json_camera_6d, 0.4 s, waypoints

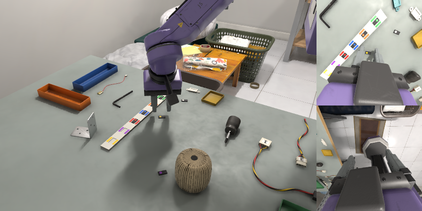R 252 -378 989, 1 83 56, 39 -52 76, 94. L 9 1 770, -1 62 79, 100 -4 4, 30. Camera 468, -1 -83 -56
{"right": {"position": [0.252, -0.378, 0.989], "rotation": [-0.921, -0.214, 0.326, 0.390, -0.519, 0.761], "gripper": 0.094}, "left": {"position": [0.009, 0.001, 0.770], "rotation": [-0.058, -0.787, 0.615, 0.998, -0.039, 0.044], "gripper": 0.030}}

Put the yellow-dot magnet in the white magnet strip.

{"right": {"position": [0.252, -0.378, 0.989], "rotation": [-0.921, -0.214, 0.325, 0.389, -0.519, 0.761], "gripper": 0.094}, "left": {"position": [0.009, 0.015, 0.780], "rotation": [-0.057, -0.786, 0.616, 0.998, -0.039, 0.044], "gripper": 0.030}}
